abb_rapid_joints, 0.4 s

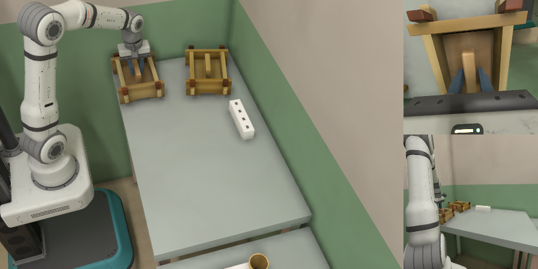R joints -36 12 111 0 56 -51, 424 266 69, 0 0 -100, -100 5 0, 29. Torso joints 292. Base. Camera 250 -961 1152, 22 60 -77, 95 -31 3
MoveAbsJ [-36.2,12.2,111.4,-0.2,56.3,-51.0], vmax, fine, tool0;
g_MoveTo 28.9;
Set_torso [292.2];
Set_base [0.0,0.0,0.0];

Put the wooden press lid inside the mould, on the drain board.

MoveAbsJ [-36.2,10.7,109.3,-0.2,59.9,-51.1], vmax, fine, tool0;
g_MoveTo 47.9;
